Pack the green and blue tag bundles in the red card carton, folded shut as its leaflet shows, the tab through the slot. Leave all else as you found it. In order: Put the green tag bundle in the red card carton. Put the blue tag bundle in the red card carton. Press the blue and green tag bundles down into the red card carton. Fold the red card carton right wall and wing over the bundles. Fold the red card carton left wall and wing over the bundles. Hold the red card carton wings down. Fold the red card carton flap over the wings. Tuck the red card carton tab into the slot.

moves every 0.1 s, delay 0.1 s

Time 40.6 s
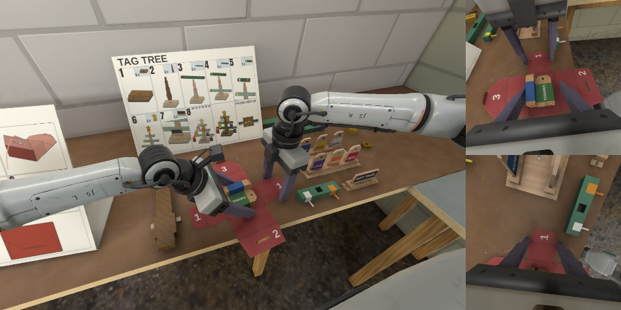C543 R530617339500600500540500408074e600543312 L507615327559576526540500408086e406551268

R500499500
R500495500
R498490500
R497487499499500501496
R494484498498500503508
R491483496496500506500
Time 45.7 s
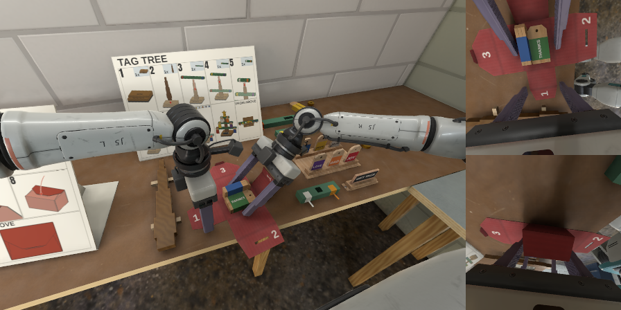C543 R502615327441576474540500409085e606550307 L480615317499600500540500408086e420529275

L498507500
L499504501501500500497
L500502501501500500496
hold
L500501501500500500497
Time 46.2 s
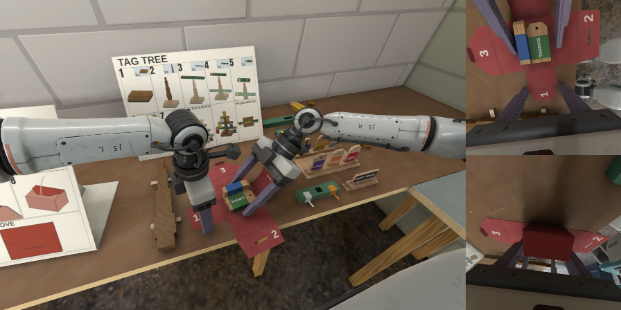C543 R502615327441576474540500409085e606550307 L479617316500600500541500409082e419531275

hold
L500501501500500500497
hold
L500501501500500500497
hold
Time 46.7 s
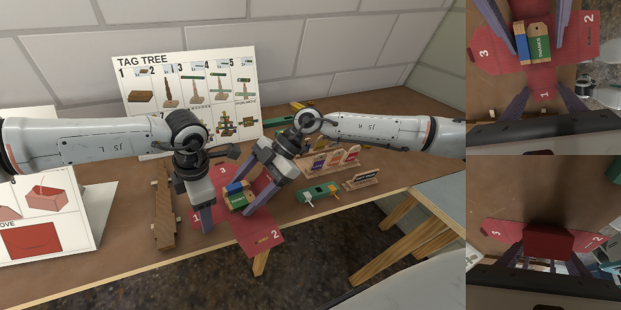C543 R502615327441576474540500409085e606550307 L479617316500600500541500409074e420531275

L500501501500500500497
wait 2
L500501501500500500496
L500498501500500500508
L500495501
L501490501
L503486502
L506484503502500497500
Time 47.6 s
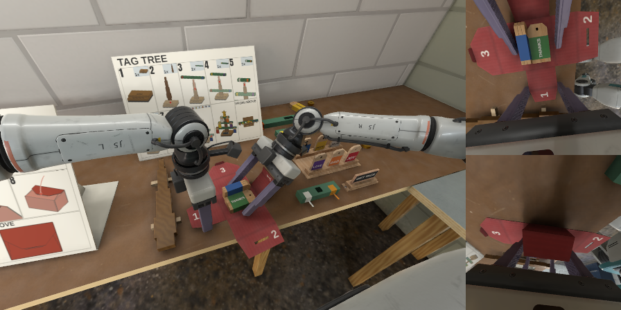C543 R502615327440576474540500408085e606550307 L479615316500600499541500409075e420530275

L508484504504500494500
L511485505505500488500
L513487506506500484500
L515490507508499480500
L516492508509499477500
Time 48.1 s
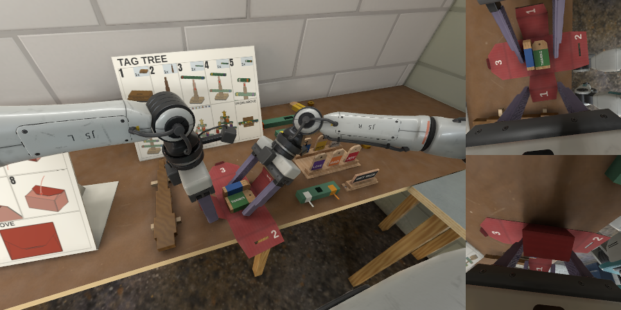C543 R502615327440576474540500409085e606550307 L484607319515599507540500409075e413528272

L517495508511499475500
L516497508512499474500
L515499507511500474500
R502504500 L512500506510500477500
R503492501501500495500 L507500504506499486500
